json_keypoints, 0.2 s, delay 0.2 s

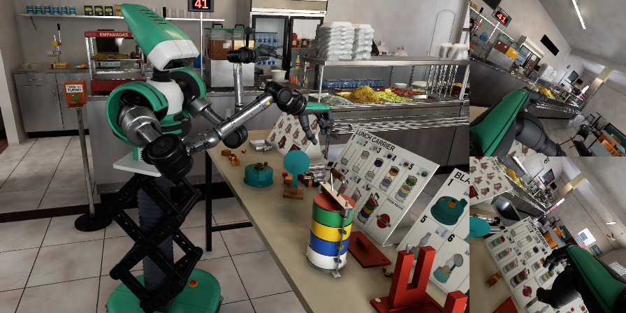R 612 -158 337, 39 15 -91, 53 77 36, 40, tips 15 19 124, 24 74 126, 6 74 125, -10 40 66, -21 39 59. L 403 379 532, 90 40 -17, 36 -91 -21, 96, tips 15 12 123, 21 -106 124, 4 -106 125, -13 -107 122, -28 -104 102. Base. Camera 597 -1214 646, -21 91 -35, 97 24 2
{"right": {"points": [564.9, -175.8, 445.5, 596.4, -181.0, 326.0, 628.2, -135.0, 347.4], "thumb": [14.5, 19.4, 124.4], "index": [23.5, 73.9, 125.6], "middle": [6.3, 74.5, 125.2], "ring": [-10.1, 40.0, 66.0], "little": [-21.2, 39.4, 59.1]}, "left": {"points": [295.0, 331.1, 551.8, 424.2, 326.4, 519.4, 382.1, 431.6, 544.2], "thumb": [15.0, 12.0, 123.1], "index": [21.1, -105.7, 124.2], "middle": [4.0, -106.2, 125.3], "ring": [-12.6, -106.9, 121.5], "little": [-28.1, -104.4, 102.2]}, "base": [0.0, 0.0, 0.000]}

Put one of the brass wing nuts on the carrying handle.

{"right": {"points": [563.6, -83.6, 428.2, 576.2, -95.0, 305.7, 592.7, -38.6, 316.7], "thumb": [14.5, 19.1, 124.4], "ring": [-10.2, 39.9, 66.0], "little": [-21.7, 39.4, 58.3]}, "left": {"points": [295.4, 331.7, 551.4, 424.6, 327.0, 519.0, 382.6, 432.2, 543.7]}, "base": [0.0, -0.1, 0.000]}
